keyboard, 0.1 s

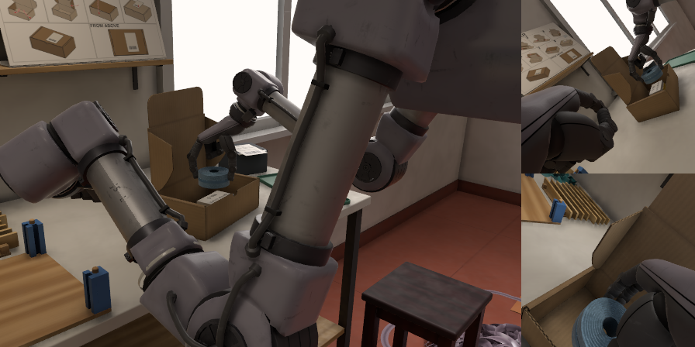R -100 346 1062, -2 100 -7, -98 0 21, 64, tips 15 7 124, 24 85 125, 5 87 126, -12 43 56, -28 40 51. L -245 296 714, -2 90 44, 4 44 -90, 0, tips 33 -78 94, 27 -111 121, 5 -40 64, -11 -37 59, -27 -36 54. Base. Camera 472, 1 31 95, 100 -3 0

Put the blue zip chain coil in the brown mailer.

R> a12 f10 w2 x15
